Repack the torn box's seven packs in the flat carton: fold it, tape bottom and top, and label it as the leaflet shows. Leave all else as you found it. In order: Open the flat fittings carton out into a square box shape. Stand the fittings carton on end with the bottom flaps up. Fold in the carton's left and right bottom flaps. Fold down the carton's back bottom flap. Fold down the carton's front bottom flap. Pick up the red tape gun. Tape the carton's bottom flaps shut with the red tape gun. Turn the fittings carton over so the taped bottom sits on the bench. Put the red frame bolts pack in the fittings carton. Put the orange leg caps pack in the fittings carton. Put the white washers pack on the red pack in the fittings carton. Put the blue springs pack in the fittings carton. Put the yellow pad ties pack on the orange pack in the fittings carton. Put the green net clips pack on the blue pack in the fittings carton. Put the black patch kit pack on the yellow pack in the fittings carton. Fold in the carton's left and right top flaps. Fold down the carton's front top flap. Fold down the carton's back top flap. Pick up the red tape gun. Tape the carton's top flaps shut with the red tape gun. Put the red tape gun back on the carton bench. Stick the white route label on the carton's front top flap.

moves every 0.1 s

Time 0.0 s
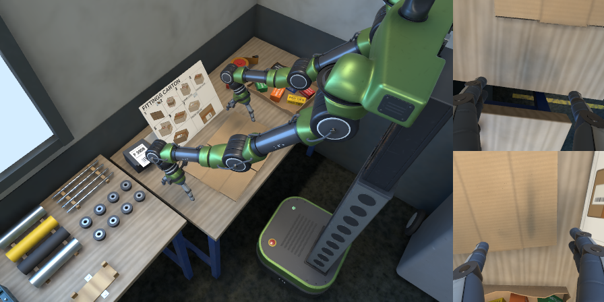C554 R521814537500600500417500556126t500425646i512574647m488574647e580728513 L451814427500600500583500444126t500575645i512426647m488426647e514728413

R502499500t500501500i500499500m500499500 L502499500t500499500i500501500m500501500
R500499501499506503500t500503501i500498501m500498501 L502499504502489499500t500495500i500505500m500505500
R496499503498515508500t500510504i500492503m500492503 L504499512504471496500t500495500i500505500m500505500
R493498505496524512500t500503501i500498501m500498501 L504499518506455494500t500495500i500505500m500505500
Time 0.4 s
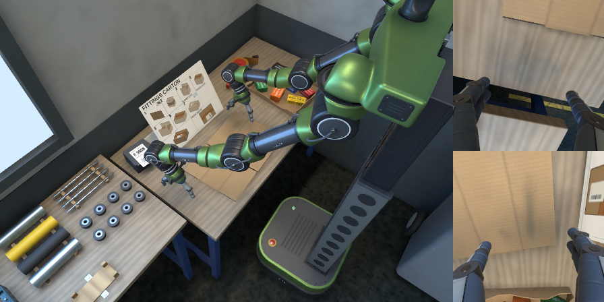C554 R521814537498600499420499560125t500429647i512571648m488571648e582729513 L451815428501600502588500452123t500571646i512431647m488431647e513726413

R492498506495528515500t500509503i500493502m500493502 L506499522507445492500t500495500i500504500m500504500
R491498507495530516500t500515503i500488503m500488503 L506499523508442492500t500495500i500504500m500504500
R491498507495531516500t500518503i500487503m500487503 L507498523508440492500t500496500i500504500m500504500
R491498506495531516500t500490496i500508497m500508497 L507498523509440492500t500496500i500504500m500504500
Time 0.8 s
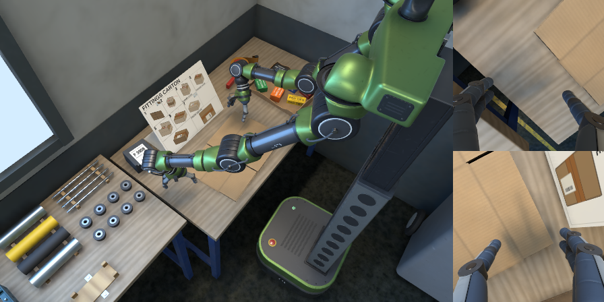C554 R516814540479598498448491585096t500446651i512559651m488559651e590735513 L452815436505599512598493518111t500564646i512437647m488437647e509724410

R491498506495531516500t500492498i500506498m500506498 L507499523509440492500t500496500i500504500m500504500
R491499506495531516500t500485495i500510496m500510496 L507499522510440492500t500496500i500504500m500504500
R490499506495531516500 L506500521509440492500t500496500i500504500m500504500
R490499506495531516500 L505499520509440492500t500496500i500504500m500504500
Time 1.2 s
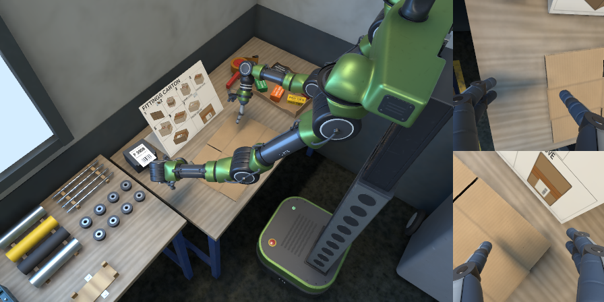C554 R513814541465594502476489597121t500430646i512569647m488569647e599740511 L454815442502597522573483567102t500560646i512441647m488441647e520733405

R490499506495530516500 L504499518509440492500t500496500i500504500m500504500
R491499506495530516500 L504499517510440492500t500496500i500504500m500504500
R491499505495530516500 L503500515510440493500t500496500i500504500m500504500
R491499505495530516500 L501500513509440493500t500496500i500504500m500504500
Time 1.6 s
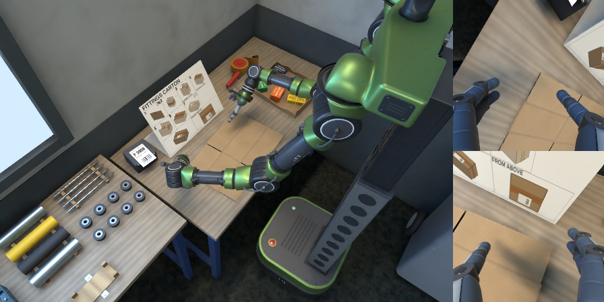C554 R509814543452587511510494599125t500428645i512570647m488570647e607744507 L454815448494595530516471594093t500555646i512445647m488445647e537743402

R490499504496529515500 L499500510509441493500t500496500i500504500m500504500
R490499504496527515500 L496499508508442493500t500496500i500504500m500504500
R491499504496526514500 L493500507508444494500t500496500i500505500m500505500
R493499504497521511500 L492499506506455496500t500496500i500505500m500505500
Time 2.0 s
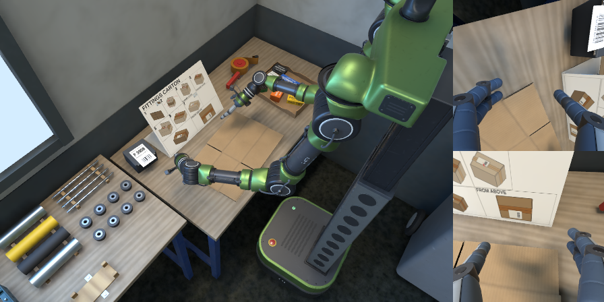C554 R505813545443579524543504590125t500428645i512570647m488570647e613747502 L452816452482594530449465579081t500550646i512451647m488451647e552748401

L494498504504472499500t500496500i500505500m500505500
Lt500496500i500505500m500505500
R500500500500502502500 Lt500496500i500505500m500505500
R501500499 Lt500496500i500505500m500505500
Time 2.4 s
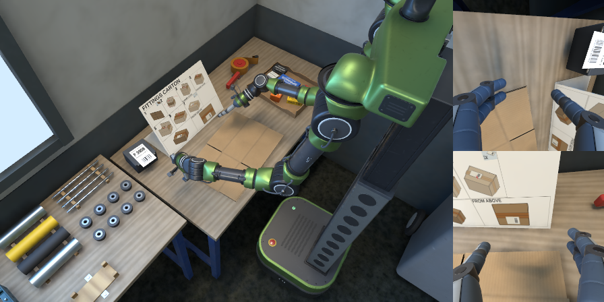C554 R504813546442576528551507586125t500428645i512570647m488570647e615747500 L451815452477593529436463568071t500545646i512457647m488457647e555749401

Lt500495500i500505500m500505500
R502499499500500500500 L502500500500500500500t500495500i500505500m500505500
Lt500495500i500505500m500505500
Lt500495500i500505500m500505500
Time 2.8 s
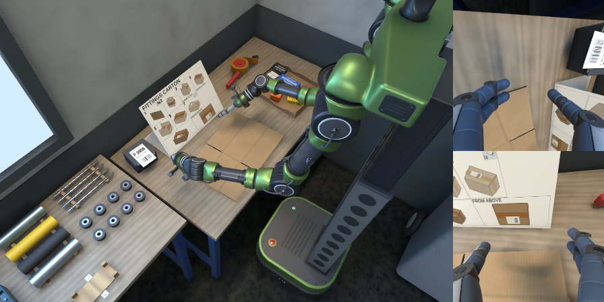C554 R504813546442576528551507586125t500428645i512570647m488570647e616747500 L451815452477593529436463568059t500539646i512463647m488463647e556749401

L501499499t500495500i500505500m500505500
Lt500495500i500505500m500505500
Lt500495500i500505500m500505500
R501499499 Lt500495500i500505500m500505500
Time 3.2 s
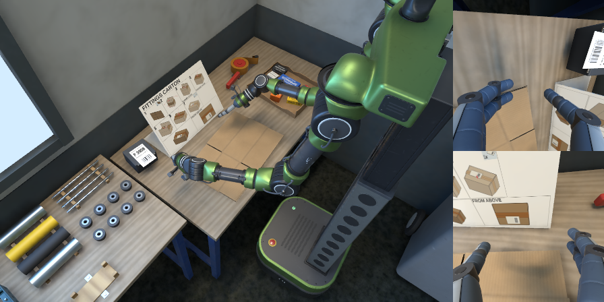C554 R504813546442576528551507586125t500428645i512570647m488570647e616747500 L451815452477593529436463568048t500533646i512468647m488468647e556749401

L501499500t500495500i500505500m500505500
Lt500494500i500505500m500505500
Lt500494500i500505500m500505500
Lt500494500i500506500m500506500
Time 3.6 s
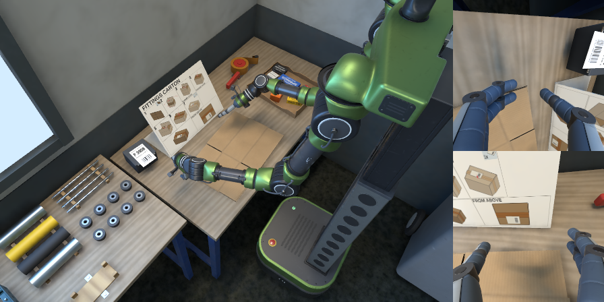C554 R504813546442576528551507586125t500428645i512570647m488570647e616748500 L451815452477593529436463568035t500526646i512474647m488474647e556749401

Lt500494500i500505500m500505500
R501499500 Lt500494500i500506500m500506500
R501495500e499496501 L501496500t500494500i500506500m500506500e499496500
R501491500e499492501 L501491500t500494500i500506500m500506500e499492500
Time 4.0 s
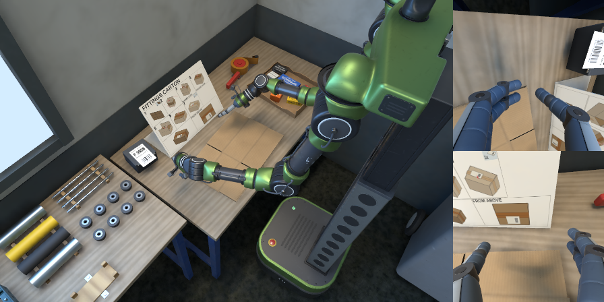C554 R504813546442576528551507586125t500428645i512570647m488570647e616747500 L451815452477593529436463568023t500520646i512480647m488480647e556749401

R501488500e499488501 L501488500t500494500i500506500m500506500e499488500
R501491500 L501490499t500494500i500506500m500506500
Lt500494500i500506500m500506500
Lt500494500i500506500m500506500
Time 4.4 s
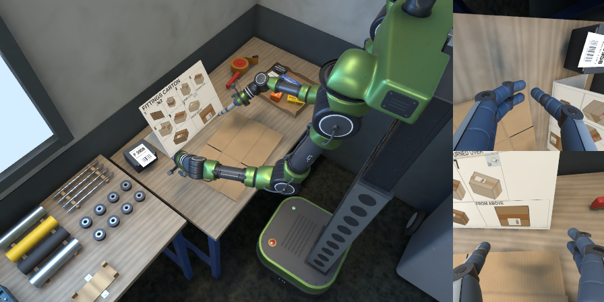C554 R505810546442576528551507586125t500428645i512570647m488570647e616745500 L451812452477593529436463568007t500512646i512488647m488488647e556746401

Lt500494500i500506500m500506500
Lt500494500i500506500m500506500
L501499500t500497499i500502499m500502499
Lt500489494i500509496m500509496
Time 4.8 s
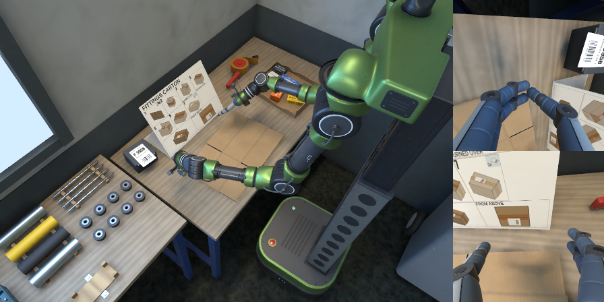C554 R504810546442576528551507586125t500428645i512570647m488570647e616744500 L451812452477593529436463568000t500505645i512494646m488494646e556746401

R501499499 Lt500480488i500516492m500516492 B497500499
Lt500477486i500519490m500519490 B486501497
Lt500485492i500512494m500512494 B471503493
Lt500493496i500506497m500506497 B456505490
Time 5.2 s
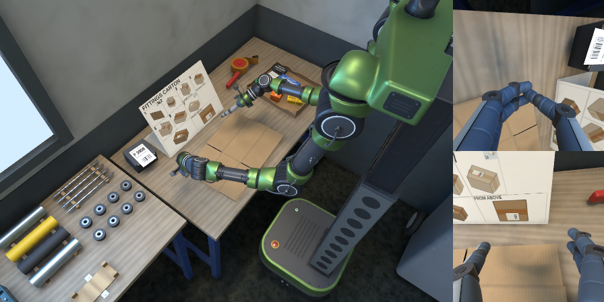C554 R511811543443577528552507585125t500428645i512570647m488570647e621745497 L456813451478593529437464569000t500500643i512497645m488497645e560746398

Lt500499500i500501500m500501500 B446506488
Lt500502501i500499501m500499501 B441506487
B443506487
Lt500501500 B452505489
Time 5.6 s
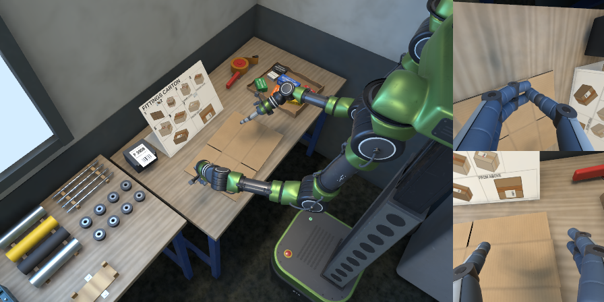C554 R535809530443576531555507583125t500428645i512570647m488570647e641745481 L476811439478593530440463571000t500503644i512495646m488495646e576746385

B465503492
B482501496
hold
hold
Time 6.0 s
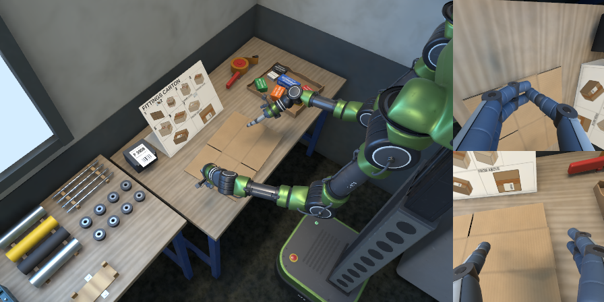C554 R540810527444576532556507583125t500428645i512570647m488570647e648744475 L481812437479593530441463571000t500504644i512495646m488495646e582746380

hold
hold
hold
hold
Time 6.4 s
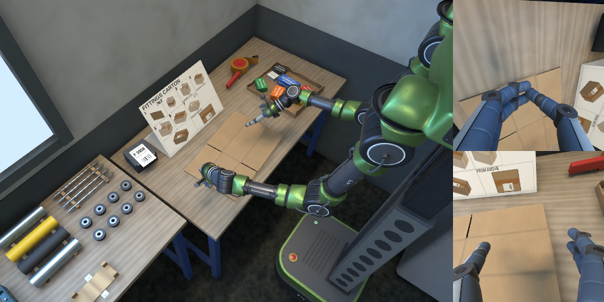C554 R540810528444576531556507583125t500428645i512570647m488570647e648745475 L481812438479593530440463571000t500504644i512495646m488495646e582746380

hold
Lt500499500
hold
hold
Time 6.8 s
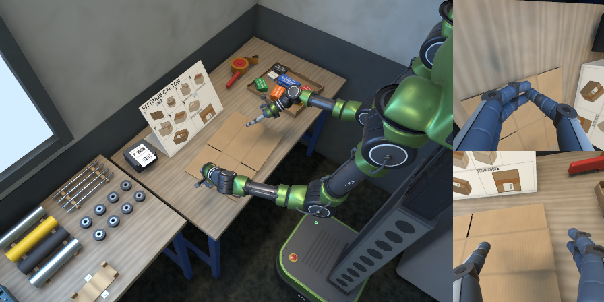C554 R540810528444576532556507583125t500428645i512570647m488570647e648744475 L481812437479593530440463571000t500503644i512495646m488495646e582746380

hold
hold
hold
hold
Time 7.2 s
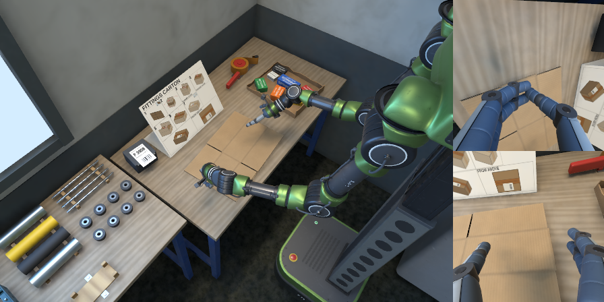C554 R540810528444576532556507583125t500428645i512570647m488570647e648745475 L481812437479593530440463571000t500503644i512495646m488495646e582746380

L501500499
hold
hold
hold
hold
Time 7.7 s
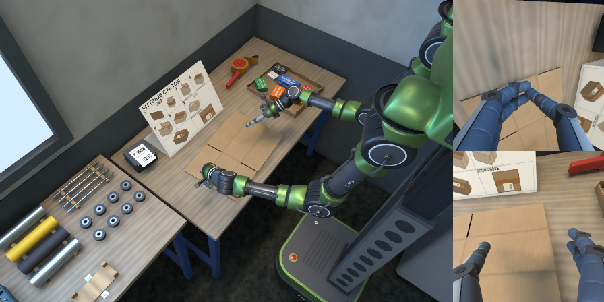C554 R540810528444576531556507583125t500428645i512570647m488570647e648745475 L481812437479593530440463571000t500503644i512495646m488495646e582746380

hold
L502499500t500499500i500502499m500502499
R501507500 L502506500
R501520500 L501520500
R501533500 L501533500
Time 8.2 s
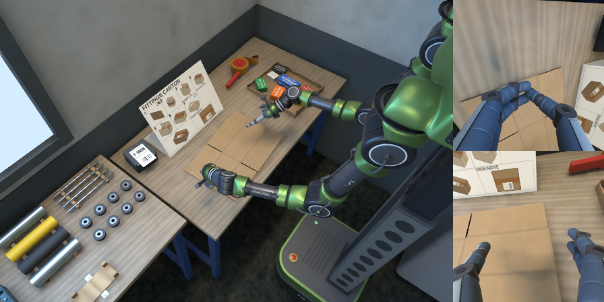C554 R540812528444576531556507583125t500428645i512570647m488570647e648744476 L481814437479593530441463572000t500503644i512495646m488495646e582746380

R501540500 L500541499
R501542500 L501543499
R502542500 L501542499
R501537500 L501537499i500501500m500501500
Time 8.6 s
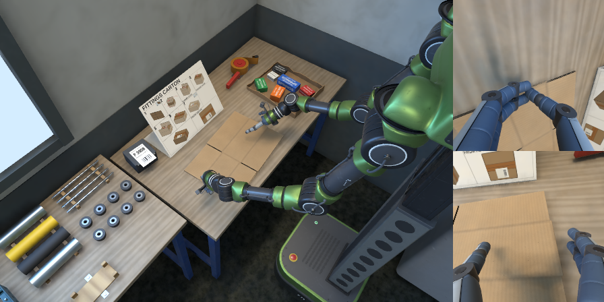C554 R540825528444576531556507583125t500428645i512570647m488570647e642742480 L481828437479593530441463572000t500503644i512495646m488495646e577744382

R502530499 L501529499
R501519499 L501519499
R501510499
hold
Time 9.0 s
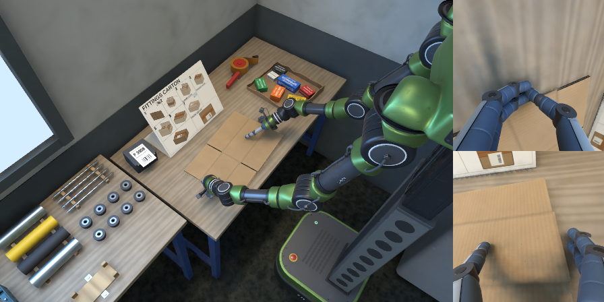C554 R540833528444576532556507583125t500428645i512570647m488571647e637740483 L481835437479593530441463571000t500503644i512496646m488495646e572743384

hold
hold
Lt500500499
hold
R501500498 L502500501
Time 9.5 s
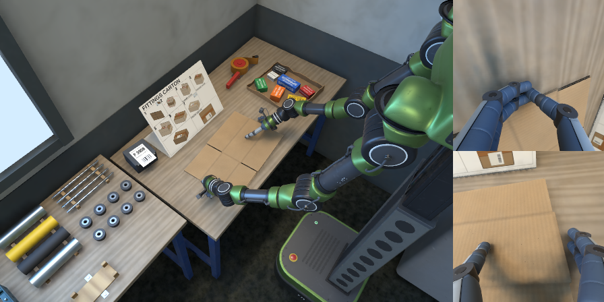C554 R540833528444576532556506583125t500428645i512570647m488571646e637740484 L481835437479593530440463571000t500504644i512496646m488496646e572743384

R499498496 L504498504t500499500
R497497492 L505497506
R494497488m500498501
R492498485
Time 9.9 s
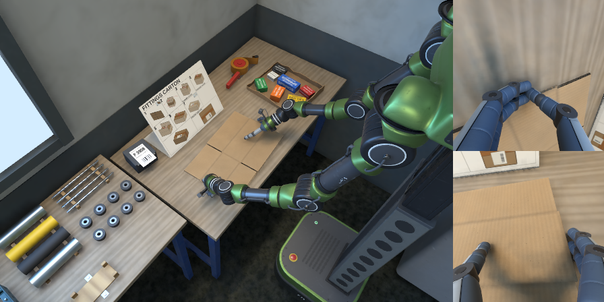C554 R538833525444577532556506583125t500428645i512570647m488571647e637740483 L482835439479593530440463571000t500504644i512496646m488496646e573743384

R490498484m500499500
R491497484 Lm500501499
R493494488
R496491492m500488505
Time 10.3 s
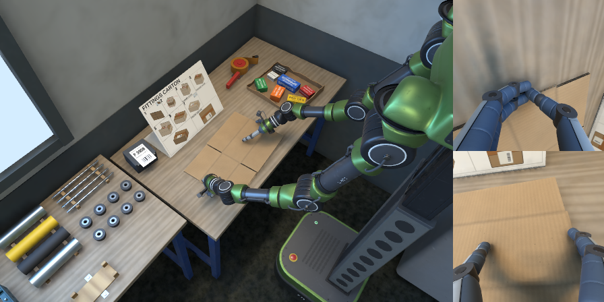C554 R536832522444576532556506583126t500428645i512571647m488583641e637740481 L481835438478593530440463572000t500504644i512496646m488494646e573743384

R498488495m500483507 Lm500503499
R499485496m500479508
R500479497m500476509
R499473497m500473509
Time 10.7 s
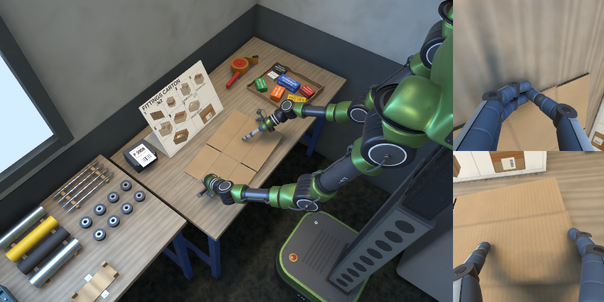C554 R536828522444576532556506583126t500428645i512571647m488583641e639742479 L481835438478593529441463572000t500504644i512496646m488494647e573743384

R499466497499500501500m500471509
R498462494498500502500m500470509
R496459491497500502500m500469509 L503500502
R493458487497500502500m500468509 L503499502
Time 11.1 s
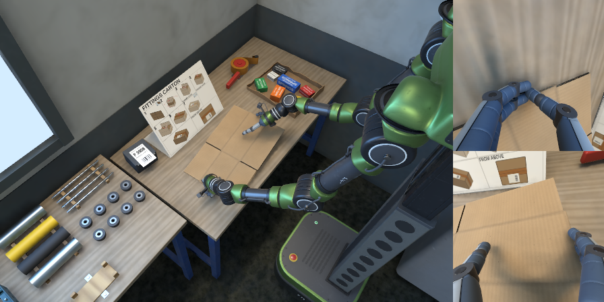C554 R535816521443576531556508583126t500428645i512571647m488580643e645744476 L481835438478593529441463572000t500504644i512496646m488494647e573743384

R490458482497500502500m500466508 L503499502501500499500
R486458477496500503500m500464509 L503498503502500499500
R483459470m500461509 L504498504503500498500
R479461465496499503500m500460509 L505497504503500497500
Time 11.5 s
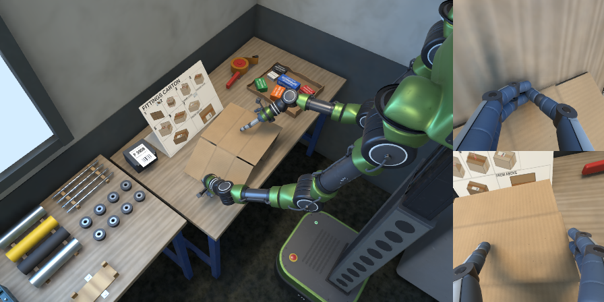C554 R531803515442576530556510582126t500428645i512571647m488572646e648745473 L481834438479593530440463571000t500504644i512496646m488494647e573743384

R477463462m500467506 L504497504503500497500
R474468458 L504496504504500497500
R472473455m500466506 L503496504
R471480453496500501500 L503496503504500497500
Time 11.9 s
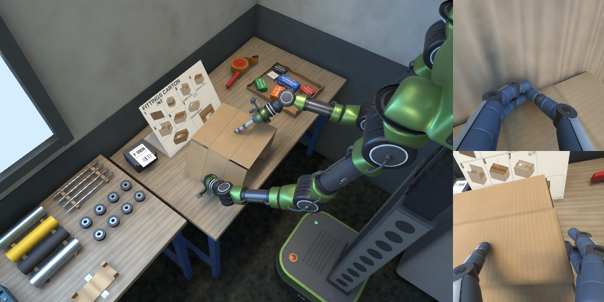C554 R523793503441576529555511583120t500426644i512571647m488557650e646745470 L482834438481592533439462570000t500504644i512496646m488491648e573743383

R471485456 L501495500503500498500t500499500
R475492460t500504502m500487501 L500494499503500498500
R479497464m500493500 L499494498503500499500
R483500471t500506502m500498500 L499495499503500499500
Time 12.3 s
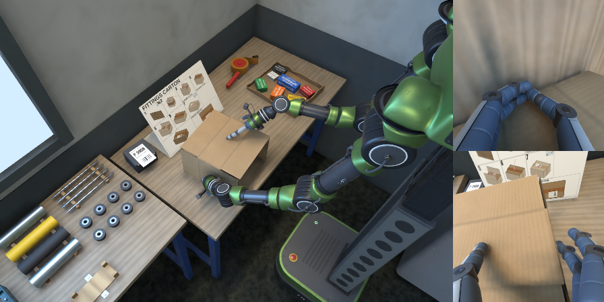C554 R515790491441576527555513582117t500426645i512571647m488550651e642744468 L482833438483592536439462569000t500503644i512495646m488493647e573743383

R488502479t500507503m500502500 L499495499
R492501487m500507499 Lm500504498
Rm500508499
R499501497t500503501m500509498 Lt500493496i500506497m500508496
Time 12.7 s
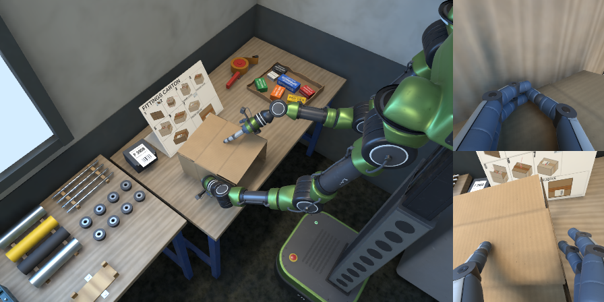C554 R512790486440576527555514582117t500430646i512571647m488558650e640743467 L481832438483591537439461568000t500503644i512495646m488494647e572743383

Rm500511497 Lt500485492i500512494m500514493
Rt500501500m500510497 Lt500478485i500519489m500521489
Lt500477484i500520488m500522488
Rt500499499m500504499 L502497500t500479486i500519489
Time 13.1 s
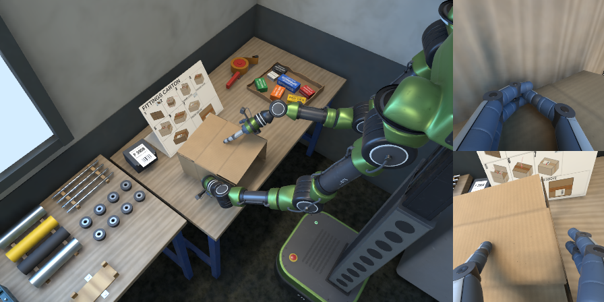C554 R512790486440576526555515582121t500431646i512571647m488568647e640743467 L481832438483591537438461568000t500498641i512498645m488497645e572743383

L504481492t500490493i500509494m500511493
Rt500499499 L505461482t500512502i500490501m500491500
Rt500499500 L499449469t500524504i500480502m500481501
Rt500499500 L492450457499501500500t500529505i500475502m500475502
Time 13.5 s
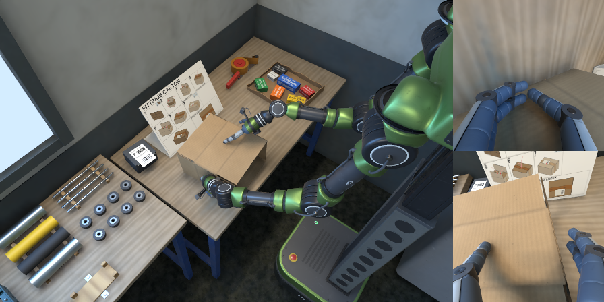C554 R512790486440576527555514582124t500429645i512571647m488570647e640743467 L482821432483591537439461569010t500513644i512486646m488486646e579745380

L499472449494511506500t500523503
L513496444488523513500
L528513445486533521500
L534517449487538525500
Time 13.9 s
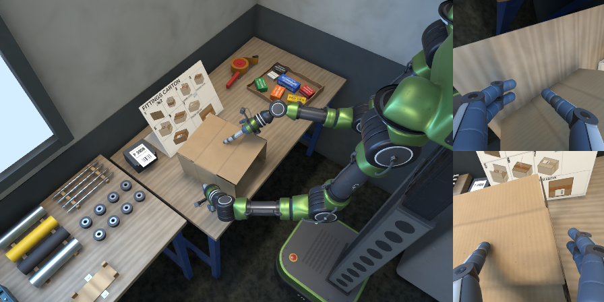C554 R512790486441576527555514582125t500428645i512571647m488570647e640743467 L484818417480593532456462582041t500530646i512472646m488472647e584746376

L536513458491539529500
L536507466494538532500
L537501475499536534500
L536494482503535536500
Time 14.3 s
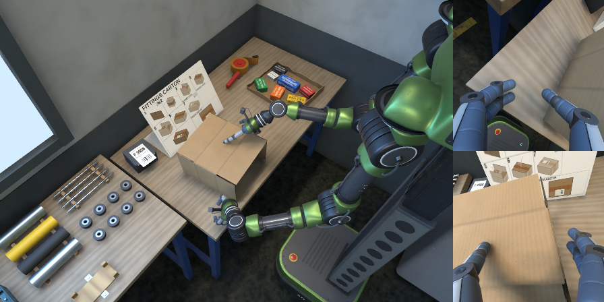C554 R512790486441576527555514582125t500428645i512571647m488570647e640743467 L495822405464586536506464593042t500530646i512471646m488471647e593747374

L537488490507532539500
L537483497510529541500
L538480505513526543500
L537478512516522544500
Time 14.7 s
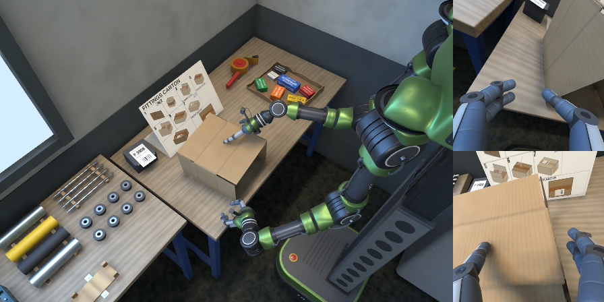C554 R512790486441576527555514582125t500428645i512571647m488570647e640743467 L507816404446558560555470578042t500530646i512471646m488471647e601748374

Rt500500501 L536480522517518544500
L534484530518514542500
L527491533515509533500
L519497531511506523500
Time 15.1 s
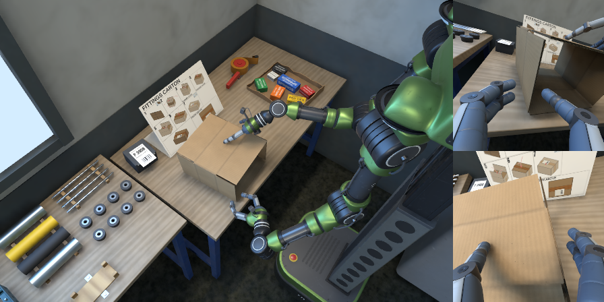C554 R512790486441576527555514582125t500428646i512571647m488570647e639743467 L517811413439521576575485564042t500530646i512471646m488471647e603747375

L511500521
Rt500501500 L506501512
hold
L501500501500500501500
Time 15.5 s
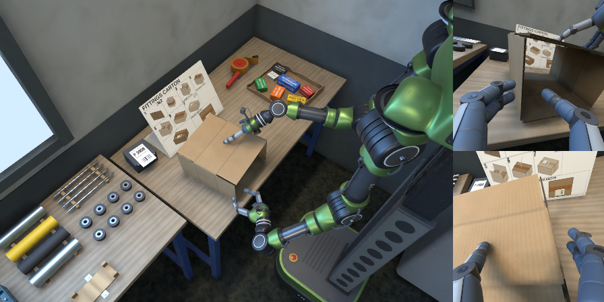C554 R512790486441576527555514582125t500428646i512571647m488570647e639743467 L518811417439514578577489562042t500530646i512471646m488471647e602748374

Rt500501500 L501499500
hold
L496502503t500495500i500505500m500505500
Rt500501500 L486507509501500500500
L477510514t500495500m500505500
L473510516501500499500t500495500i500505500m500505500
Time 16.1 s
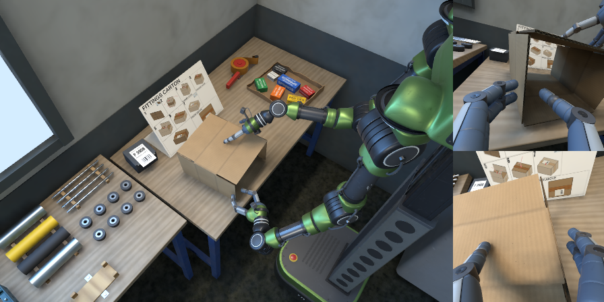C554 R512790486441576527555514582124t500429646i512571647m488570647e639743467 L515813419439513578577489563033t500526645i512476646m488476647e597748374

L474507515t500495500m500505500
R501500500 L479504513t500495500i500504500m500505500
L485501510t500495500i500505500m500505500
L492500506t500495500m500505500
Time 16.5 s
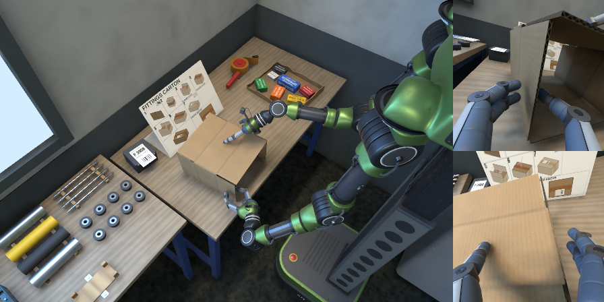C554 R512790486441576527555514582125t500429645i512571647m488570647e640743467 L507815423439513578577488563021t500519645i512481646m488481647e587747373

Lt500495500i500505500m500505500
Lt500495500i500505500m500505500
Lt500495500i500505500m500505500
Lt500495500i500505500m500506500
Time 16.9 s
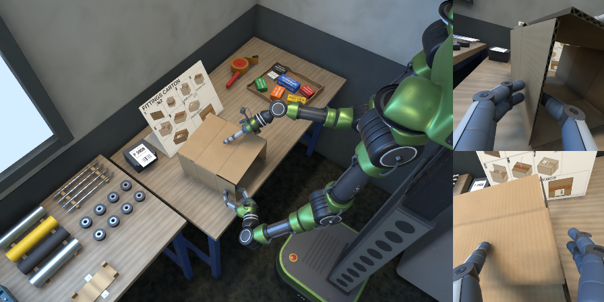C554 R512790486441576527555514582124t500429645i512571647m488570647e640743467 L506815424439513578577488563010t500513646i512486646m488487647e586747373

Lt500495500i500505500m500506500
Lt500495500i500505500m500506500
Lt500499500i500505500m500503500
Rt500500501 Lt500495498i500503499m500504498
Rt500499500 Lt500485492i500510495m500511494
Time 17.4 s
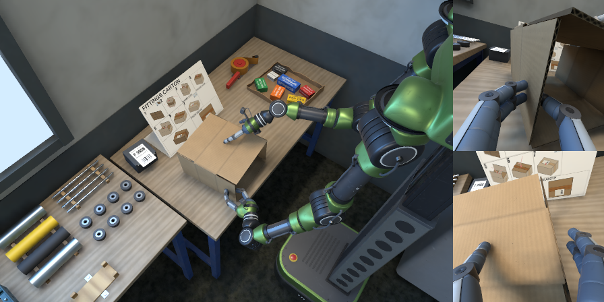C554 R512790486441576527555514582124t500429645i512571647m488570647e640743467 L506815424439513578577488563002t500510646i512491647m488492648e586747373

Lt500477486i500517491m500518490
Lt500475485i500519490m500520490
Rt500501500
R501499500t500499500i500502500m500502500
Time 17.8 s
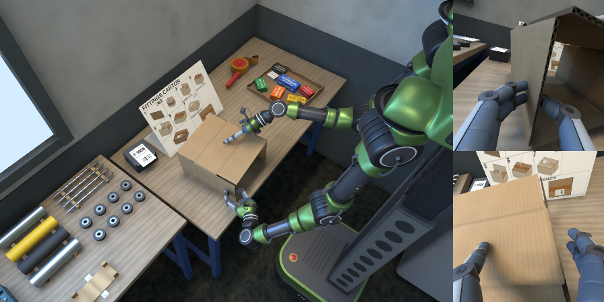C554 R512790486441576527555514582125t500428645i512571647m488570647e640743467 L506815424439513578577488563000t500508645i512492646m488493646e586747373

R502490502t500498500 Lt500477486
R505480506
R512471517
R519468528
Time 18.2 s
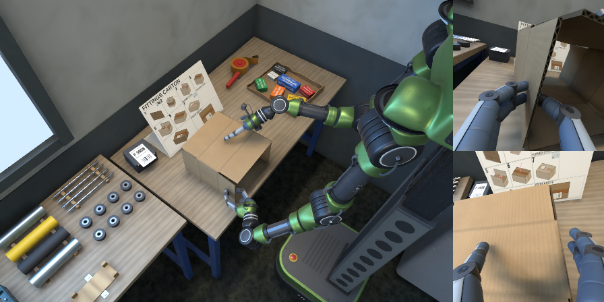C554 R514784489441576527555514582126t500426645i512573646m488572647e640743468 L506815424439513578577488563000t500507644i512493646m488492646e586747373

R519475527
Lm500521489
hold
R502498502
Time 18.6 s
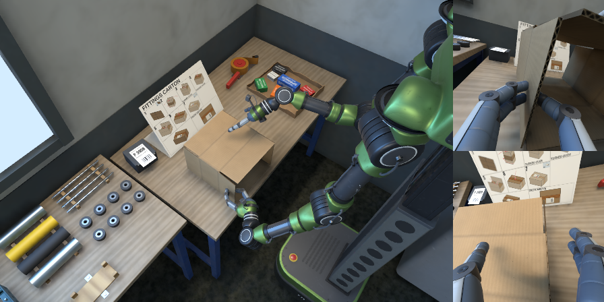C554 R518780495441576527555514582126t500426645i512573646m488572647e643744469 L506815424439514578577488563000t500507644i512493646m488492646e586747373

hold
L501499500
R513499499501495503500t500508500i500492500m500493500
R537498496503486510500t500512500i500488500m500488500
